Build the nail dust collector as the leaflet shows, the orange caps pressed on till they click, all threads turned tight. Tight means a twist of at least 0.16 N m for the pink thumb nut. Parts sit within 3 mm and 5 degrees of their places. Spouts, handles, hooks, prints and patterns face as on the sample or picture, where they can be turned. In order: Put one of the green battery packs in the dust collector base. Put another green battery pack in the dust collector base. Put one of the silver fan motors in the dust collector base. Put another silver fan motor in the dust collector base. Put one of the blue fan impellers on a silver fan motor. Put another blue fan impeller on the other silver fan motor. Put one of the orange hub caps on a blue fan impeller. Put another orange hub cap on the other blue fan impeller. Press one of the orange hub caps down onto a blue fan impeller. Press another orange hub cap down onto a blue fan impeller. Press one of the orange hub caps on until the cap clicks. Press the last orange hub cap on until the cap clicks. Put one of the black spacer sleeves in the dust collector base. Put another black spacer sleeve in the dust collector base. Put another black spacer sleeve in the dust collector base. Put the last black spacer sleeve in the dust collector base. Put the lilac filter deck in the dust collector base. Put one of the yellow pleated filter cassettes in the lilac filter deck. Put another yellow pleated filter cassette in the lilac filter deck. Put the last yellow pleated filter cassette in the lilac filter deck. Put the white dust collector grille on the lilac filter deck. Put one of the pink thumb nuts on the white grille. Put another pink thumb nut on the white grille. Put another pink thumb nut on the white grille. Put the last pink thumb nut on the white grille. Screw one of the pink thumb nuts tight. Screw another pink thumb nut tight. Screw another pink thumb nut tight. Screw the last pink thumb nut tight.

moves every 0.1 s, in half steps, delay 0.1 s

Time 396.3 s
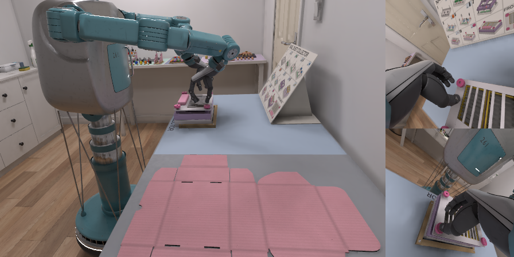C523 R500572509500600500409500542032t515523624i524570625m506570625e464507470 L504572558500600500429500429032t515477624i524430625m506430625e478507610

B453501500
B463501500
B478501500
hold
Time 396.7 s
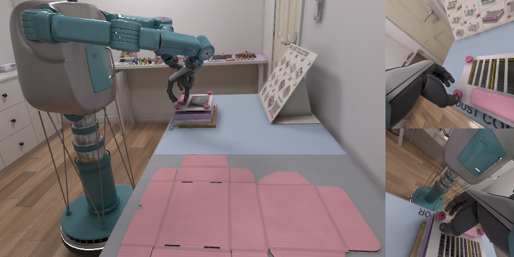C523 R479571512500600500409500542032t515523624i524570625m506570625e444507472 L483571561500600500429500429032t515477624i524430625m506430625e458507613

hold
hold
hold
hold
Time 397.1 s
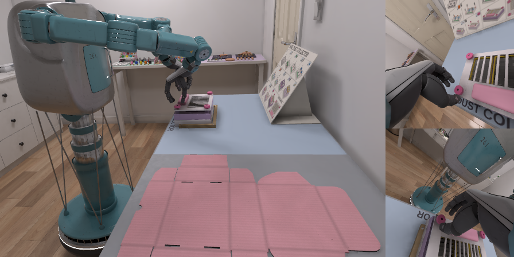C523 R478572512500600500409500542032t515523624i524570625m506570625e443507472 L482572561500600500429500429032t515477624i524430625m506430625e457507613

hold
hold
R498518499 L503518499
R495534497 L506534499
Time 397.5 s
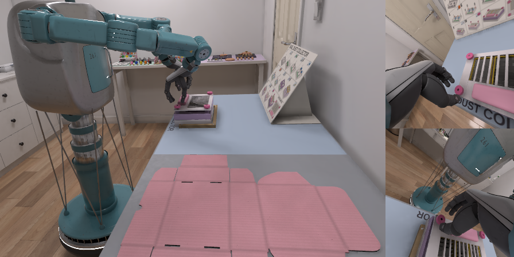C523 R478571512500600500409500542032t515523624i524570625m506570625e443507473 L482571561500600500429500429032t515477624i524430625m506430625e457507613

R498536496 L507536497
R499526497 L504526498
R497514501 L500514500
hold
